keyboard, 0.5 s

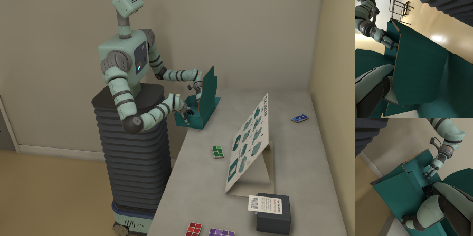R 11 891 1525, 27 96 -9, 39 -3 92, 35, tips 14 19 104, 17 67 105, 3 66 104. L 109 904 1719, 49 86 -15, 27 1 96, 0, tips 10 -35 103, 20 -44 104, 4 -45 104. Base. Camera 922, -3 49 87, 100 7 0

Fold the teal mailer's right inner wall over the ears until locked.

R> a1 f1 s3 x16 thumb 1 6 -1 index -1 -3 -1 middle 0 -1 0
